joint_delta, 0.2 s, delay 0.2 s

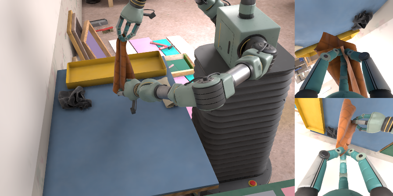R joints 133 -2 -108 65 -102 107 132, 562 33 403, 40 -11 -91, 26 97 -1, 0, tips 0 -8 147, 1 8 148, -7 1 148. L joints 101 41 -120 102 -55 7 54, 592 52 153, 41 -78 -47, 88 47 0, 2, tips 0 10 148, 7 -5 148, -7 -5 147. Torso joints 310. Base. Camera 619 1151 961, -10 -78 -62, -98 16 -5

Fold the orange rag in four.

R500500500500500500500517t500518490i481482483m523489484 L496500506496499506496498t500488495i486509492m513508493 B500500500
